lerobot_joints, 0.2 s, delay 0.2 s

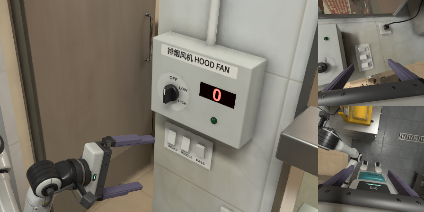R joints 159 -3 -110 62 -19 107 -118, 302 39 1338, 0 0 -100, 0 -100 0, 128. L joints 50 -13 4 116 97 93 102, 451 457 1242, 24 94 -26, -6 -25 -97, 128. Torso joints 380. Camera 953 -106 1833, -55 68 -49, 77 64 3
{"right_j1.pos": 159.1, "right_j2.pos": -2.9, "right_j3.pos": -110.5, "right_j4.pos": 61.7, "right_j5.pos": -19.4, "right_j6.pos": 107.2, "right_j7.pos": -117.5, "right_grip.pos": 100, "left_j1.pos": 50.5, "left_j2.pos": -13.0, "left_j3.pos": 3.6, "left_j4.pos": 116.1, "left_j5.pos": 96.9, "left_j6.pos": 92.5, "left_j7.pos": 101.9, "left_grip.pos": 100, "t1.pos": 379.7}

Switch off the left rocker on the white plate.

{"done": true}
